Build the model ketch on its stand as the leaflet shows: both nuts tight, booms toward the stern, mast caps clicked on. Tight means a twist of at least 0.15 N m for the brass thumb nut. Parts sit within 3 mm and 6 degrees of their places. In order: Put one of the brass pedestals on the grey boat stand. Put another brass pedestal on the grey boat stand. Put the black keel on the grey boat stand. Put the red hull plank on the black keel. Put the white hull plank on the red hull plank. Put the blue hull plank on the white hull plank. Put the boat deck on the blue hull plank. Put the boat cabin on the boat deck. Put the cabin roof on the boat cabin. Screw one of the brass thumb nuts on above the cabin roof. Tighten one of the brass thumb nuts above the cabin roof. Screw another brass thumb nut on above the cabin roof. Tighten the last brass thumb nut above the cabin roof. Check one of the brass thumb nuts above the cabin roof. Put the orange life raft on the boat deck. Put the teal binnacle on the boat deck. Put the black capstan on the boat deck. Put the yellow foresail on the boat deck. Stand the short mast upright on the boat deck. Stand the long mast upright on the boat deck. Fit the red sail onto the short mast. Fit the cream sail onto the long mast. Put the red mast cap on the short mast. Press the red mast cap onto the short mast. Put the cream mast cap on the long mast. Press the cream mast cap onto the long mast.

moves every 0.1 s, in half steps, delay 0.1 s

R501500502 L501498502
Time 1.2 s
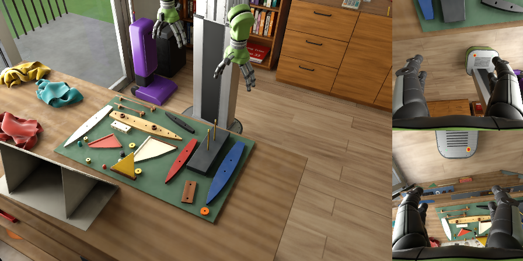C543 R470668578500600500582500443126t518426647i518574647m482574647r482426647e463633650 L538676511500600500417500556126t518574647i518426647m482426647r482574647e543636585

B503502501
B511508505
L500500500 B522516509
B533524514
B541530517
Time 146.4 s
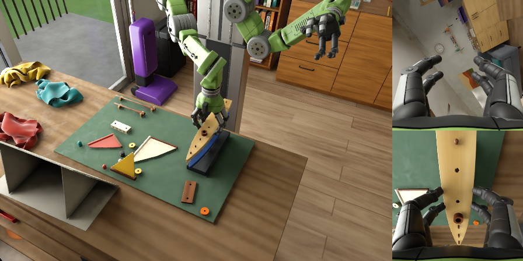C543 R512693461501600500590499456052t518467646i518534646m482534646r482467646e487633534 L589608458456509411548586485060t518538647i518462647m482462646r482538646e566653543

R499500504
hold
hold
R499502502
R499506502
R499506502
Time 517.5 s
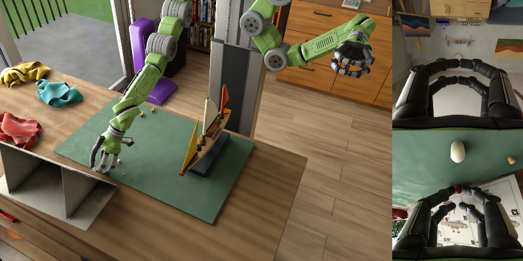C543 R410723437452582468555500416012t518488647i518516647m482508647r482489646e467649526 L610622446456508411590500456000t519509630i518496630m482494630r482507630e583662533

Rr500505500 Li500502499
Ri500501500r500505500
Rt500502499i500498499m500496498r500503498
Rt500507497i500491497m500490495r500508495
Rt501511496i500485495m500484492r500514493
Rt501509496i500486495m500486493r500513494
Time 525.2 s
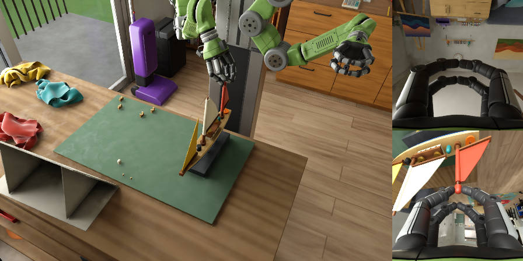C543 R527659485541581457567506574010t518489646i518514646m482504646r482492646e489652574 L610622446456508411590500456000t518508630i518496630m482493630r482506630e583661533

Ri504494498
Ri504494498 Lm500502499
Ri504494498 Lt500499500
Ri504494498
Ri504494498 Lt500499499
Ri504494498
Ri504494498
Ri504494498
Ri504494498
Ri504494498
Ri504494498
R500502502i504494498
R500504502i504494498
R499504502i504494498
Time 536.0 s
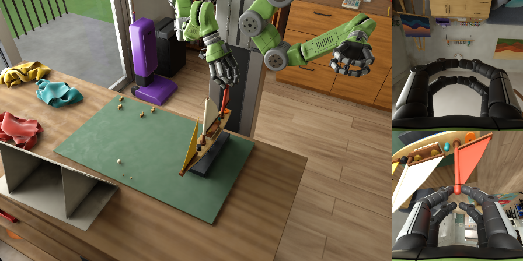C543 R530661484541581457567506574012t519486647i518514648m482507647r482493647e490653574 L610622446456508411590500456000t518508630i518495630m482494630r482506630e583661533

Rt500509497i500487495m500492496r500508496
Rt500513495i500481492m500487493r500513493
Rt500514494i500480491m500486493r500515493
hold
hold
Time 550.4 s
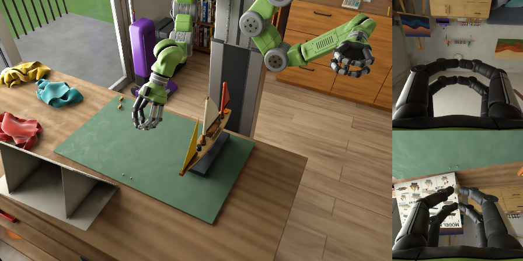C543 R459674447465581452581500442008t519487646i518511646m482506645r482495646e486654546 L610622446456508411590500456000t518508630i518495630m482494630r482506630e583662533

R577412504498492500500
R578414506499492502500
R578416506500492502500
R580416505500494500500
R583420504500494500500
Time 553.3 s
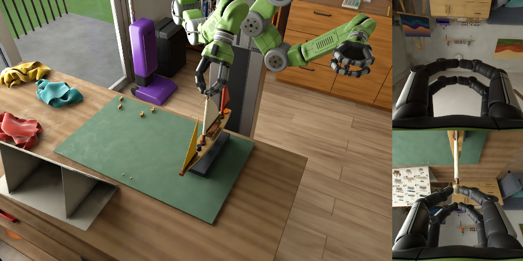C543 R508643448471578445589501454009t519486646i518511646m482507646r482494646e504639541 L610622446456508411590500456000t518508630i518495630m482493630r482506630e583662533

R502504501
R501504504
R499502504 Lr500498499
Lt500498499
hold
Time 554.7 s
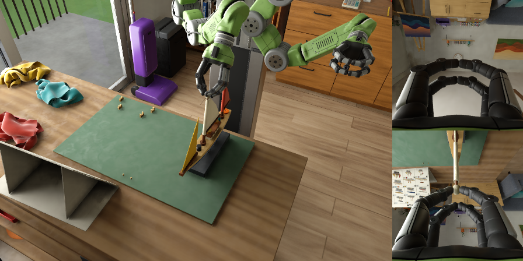C543 R508645448471579446589502454009t518486646i518511646m482507646r482494646e504640541 L610622446456508411590500456000t518508630i518495630m482493630r482506630e583662533

Rt500508497i500490496m500491496r500509496
Rt500509496i500488495m500489495r500510495
Rt500510496i500486494m500488494r500512494 Lt500499499
Rt500511496i500483493m500486493r500514493
hold
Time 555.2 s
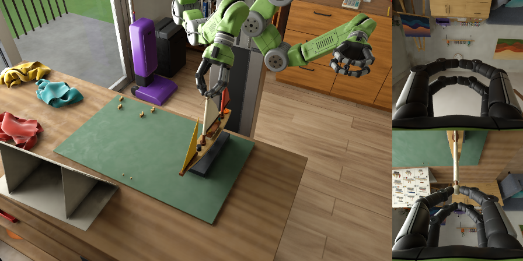C543 R508645448471579446589502454008t518487646i518511646m482506645r482495646e504640541 L610622446456508411590500456000t518509630i518495630m482493630r482506630e583662533

hold
Rt500511495
hold
R499504502
hold
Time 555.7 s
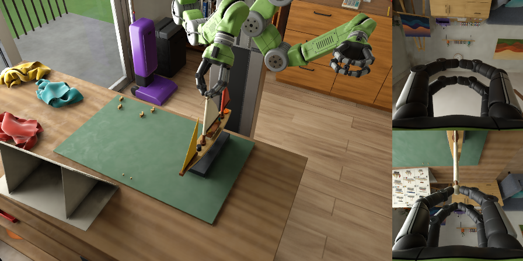C543 R508645448471579446589502454008t518487646i518511646m482506645r482495646e504640541 L610622446456508411590500456000t518509630i518495630m482493630r482506630e583662533

hold
R499500504
R499494504 Lt500498499
R501494504
R501494504t501507497i499488495m500491496r500509496
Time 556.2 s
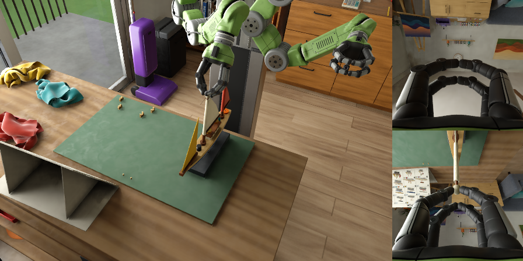C543 R509644448471579446589502454008t518487646i518511646m482506645r482495646e504639541 L610622446456508411590500456000t518508630i518495630m482493630r482506630e583662533

Rt500504499i499493497m500495498r500505498
Ri499493497
Rt500505498i499493497
Ri499493498
Ri499493498
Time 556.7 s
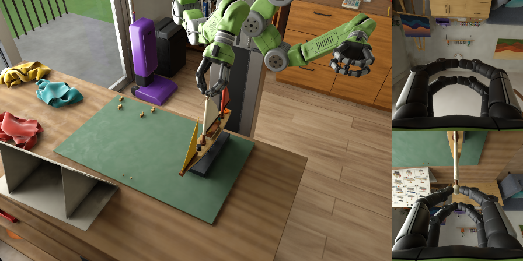C543 R509644448471579446589502454009t519486646i518511647m482506646r482494646e504639541 L610622446456508411590500456000t518508630i518495630m482493630r482506630e583662533

Ri499493497
Ri499492497
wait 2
R499500504
hold
R499502504
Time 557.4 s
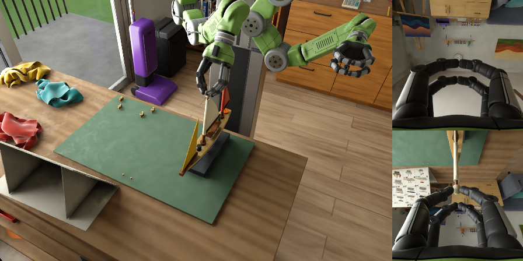C543 R509644448471579446589502454009t519486646i518511647m482506646r482494646e504639541 L610622446456508411590500456000t518508630i518495630m482493630r482506630e583662533

R499502504
R499502504
R499502502
Lt500499499
Ri499492497
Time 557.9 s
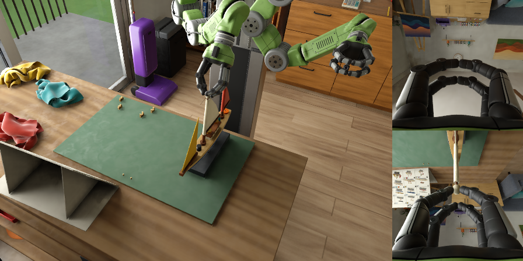C543 R509645449471579446589502454009t519486646i518511647m482506646r482494646e504640541 L610622446456508411590500456000t518508630i518495630m482493630r482506630e583662533

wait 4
Ri499492497
Ri499492497
Ri499492497
Ri499492497
Ri499492497
R499500504i499492497
R499502504i499492497 Lt500498499
R499502502i499492497
R499502502i499492497
R499502502i499492497
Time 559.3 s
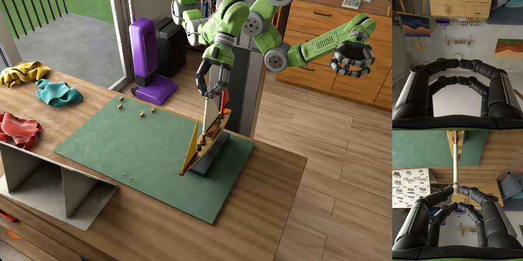C543 R509646449471579446589502454009t519486646i518511647m482506646r482494646e504640541 L610622446456508411590500456000t518508630i518495630m482493630r482506630e583662533

Ri499492497
R499500502i499492497
Ri499492497
Ri499492497
Ri499492497
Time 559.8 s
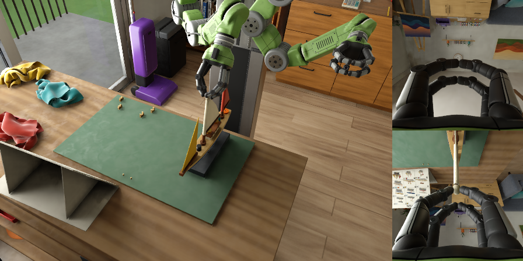C543 R509646448471579446589502454009t519486646i518511647m482506646r482494646e504641541 L610622446456508411590500456000t518508630i518495630m482493630r482506630e583662533

Ri499492497
Ri499492497
Ri499492497
Ri499492497
Ri499492497
Ri499492497
Ri499492497
Rt500506498i499490496m500493497r500507497
R499500504t500509497i499486494m500489495r500511495
Ri499486494
R499504502i499486494
R499506502t500509496i499486494m500489495r500511494
R499508502t500510496i499485493m500487494r500513494
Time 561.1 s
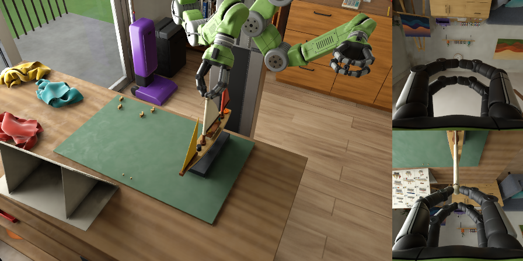C543 R508646449471579446589502454008t518487646i518511646m482506646r482495646e504641541 L610622446456508411590500456000t518508630i518495630m482493630r482506630e583662533

R499510502t500512495i499482492m500484492r500515492
R499510502t500514494i499479490m500482490r500518490
R498512500t500516492i499477488m500479488r500521488
Rt501518491i499474486m500477486r500523486
Rt501519491i499472485m500475485r500525485
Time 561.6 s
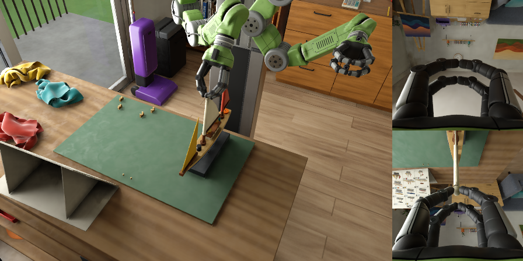C543 R508647449471579446589502454006t518488646i518510646m482505645r482495645e504642542 L610622447456508411590500456000t518508630i518495630m482493630r482506630e583662533

R499508502i499472484
Rt500514493i500477487
Rt499514493i500479488m500474485r500526484
Rt499496503i500505504m500501502r500499502
Rt500499503i500501504m500499502r500501502
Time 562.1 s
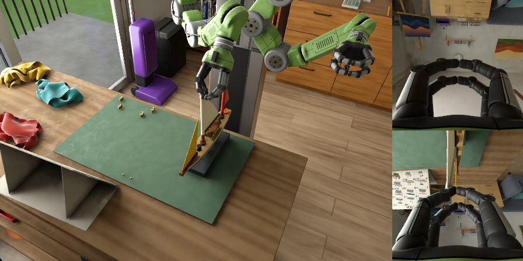C543 R508649448471579446589502454000t519493644i518503644m482505645r482495645e503642542 L610622446456508411590500456000t518508630i518495630m482493630r482506630e583662533

Rt500500502i500500502m500498501r500501501
R499498504t500504500
Rt500502499i500497499m500495498r500505498
Rt500509496i500485493m500484492r500516492
Rt500505497i500491496m500490495r500510495
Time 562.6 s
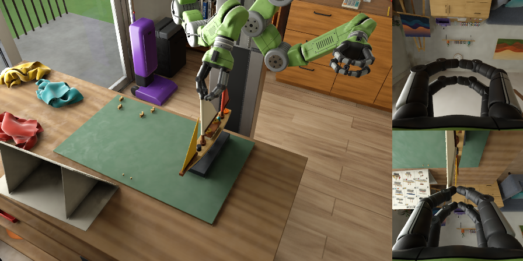C543 R508648449471579446589502454000t518492647i518505647m482506647r482494648e503642542 L610622446456508411590500456000t518508630i518495630m482493630r482506630e583662533

Rt500503499i500494498m500493497r500507497
Ri500495498r500506497
Rm500494497
hold
Rt500503498i500495497 Lt500499499
Rr500506497
hold
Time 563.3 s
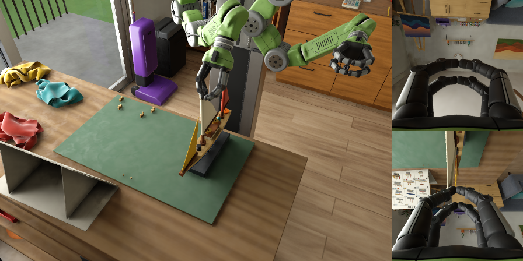C543 R508648449471579446589502454000t518491646i518504647m482506647r482494647e504642542 L610622446456508411590500456000t518509630i518495630m482493630r482506630e583662533

Ri500496498m500494497
Rt500503499r500505497
R501496506m500495497
R504494509m500495498
R505492511
R505488513r500505498
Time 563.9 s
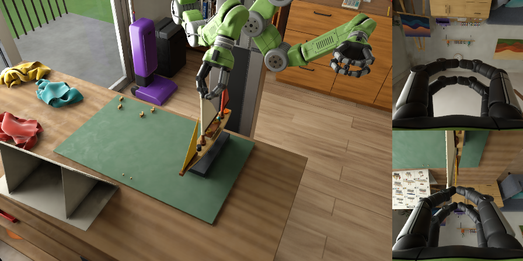C543 R509648450471579446589502454000t518491646i518504646m482506646r482494646e504642542 L610622446456508411590500456000t518509630i518496630m482493630r482506630e583662533

R503482514m500495498
R501480514t500502499i500496498
R500484510
R499492506m500496498
hold
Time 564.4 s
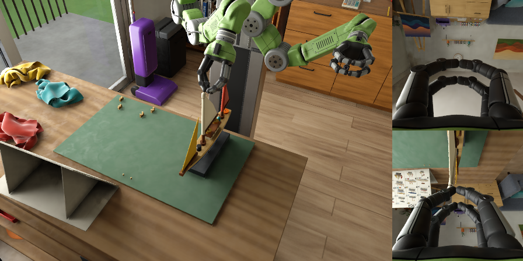C543 R510644452471579446589502454000t518491646i518504646m482506646r482494646e504640543 L610622446456508411590500456000t518509630i518496630m482493630r482506630e583662533

hold
hold
Rr500504498
hold
Lt500498499
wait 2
R497498505t500501499i500499499m500498499r500502499
R493496506t500495500i500507500m500506500r500494500
R491496506t500488500i500515500m500515500r500485500
R490496509t500488501i500517501m500517501r500484501
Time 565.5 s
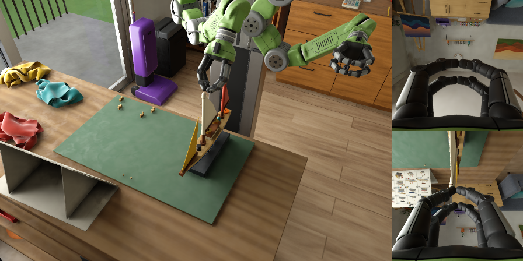C543 R509643452471579446589502454003t518488646i518507646m482509646r482491646e504640543 L610622446456508411590500456000t518508630i518495630m482493630r482506630e583662533

R487496507m500512501
R487496505t500497500m500505500r500495500
R491498504i500502500r500499500
R493498504
Rm500499500r500501500
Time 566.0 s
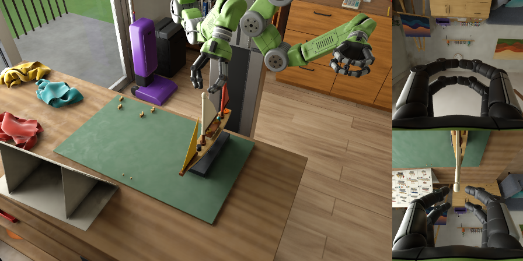C543 R507643453471579446589502454028t518478646i518522647m482523647r482477647e503640544 L610622446456508411590500456000t518508630i518495630m482493630r482506630e583662533

Rt500501500i500499500
hold
Rr500501500
Rm500499500
Rr500501500
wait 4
R496504499498500499500
R495506495497500497500
R492508494497500495500
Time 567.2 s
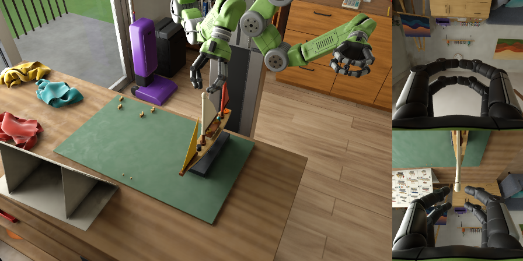C543 R506644453471579446589501454026t518479646i518521647m482521646r482479647e502641544 L610622446456508411590500456000t518508630i518495630m482493630r482506630e583662533

R492508492497500495500
R492508492497500495500
R494506493497498495500
hold
R499500502
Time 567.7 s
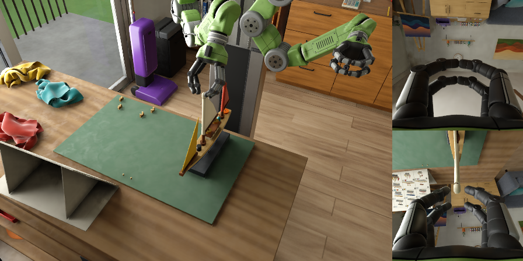C543 R505646450475579443589495455026t518479646i518521647m482521646r482479647e501644543 L610622446456508411590500456000t518508630i518495630m482493630r482506630e583662533

hold
R499500502
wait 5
R499498504
hold
hold
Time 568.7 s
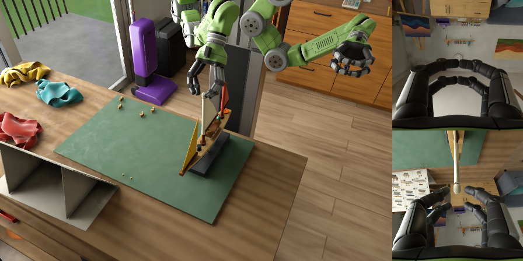C543 R505646450475579443589495455026t518479646i518521647m482521646r482479647e501644544 L610622446456508411590500456000t518508630i518495630m482494630r482507630e583662533

hold
hold
Lr500499499
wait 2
R499498502t500504500i500495500m500495500r500505500 Lr500498499
R498498500
Rt500505500i500495500m500495500r500505500
Rt500504500i500495500m500495500r500505500
Rt500504500i500495500m500495500r500505500
Rt500504500i500494500m500495500r500505500
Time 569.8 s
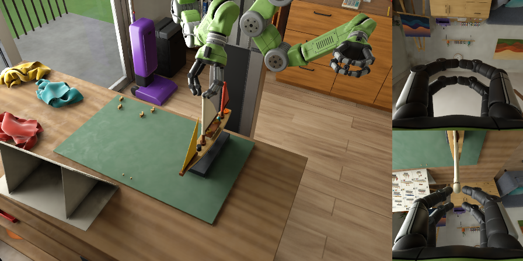C543 R505646449475579443589495455013t518485646i518515647m482514647r482485647e501644543 L610622446456508411590500456000t518508630i518495630m482494630r482507630e583662533

Rt500502500i500497500m500495500r500505500
Rt500499500i500499499m500495500r500505500
Rm500495500r500505500
Rm500495500r500505500
Rt500505498i500494498m500496498r500504498 Lr500497499
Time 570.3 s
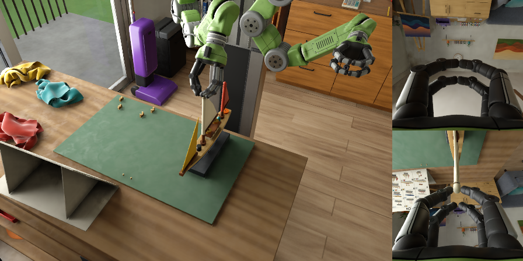C543 R505646449475579443589495455013t518485647i518513647m482507647r482492647e501644543 L610622446456508411590500456000t518508630i518495630m482494630r482507630e583662533

Rt500509497i500488496m500491495r500509495
Rt500513495i500482493m500486492r500515492
Rm500486492
Rm500486493r500514493
hold
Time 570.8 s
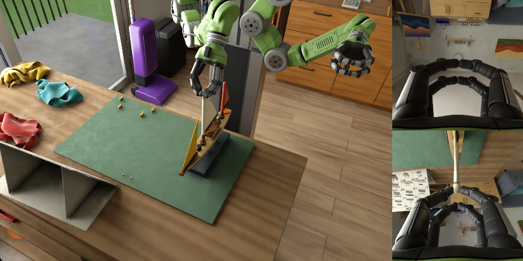C543 R505646449475579443589495455009t518487646i518511647m482505645r482494646e501644543 L610622446456508411590500456000t518508630i518495630m482493630r482506630e583662533

Lr500498499
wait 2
R499500502t500517492i500476488m500480489r500521488
R499504502t500519491i500473486m500477487r500524486
R499504502i500473485m500476486
R501506504t500519491r500524486 Lt500499500
R500508502
R499508502
